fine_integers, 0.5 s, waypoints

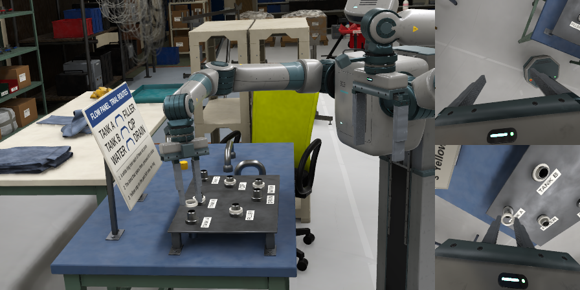R 718 91 130, -1 20 -98, -100 0 0, 37. L 422 531 350, 0 0 -100, 0 -100 0, 128. Base. Camera 1170 1548 725, -33 -90 -28, -93 36 -5
71803,9147,13016,-21205,21179,2164,3661,42212,53064,34951,31398,16,-24,12800,0,0,0

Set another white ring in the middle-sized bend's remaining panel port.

71735,9105,11300,-21207,21182,2159,3066,42210,53071,34947,31408,16,-7,12800,0,-3,3
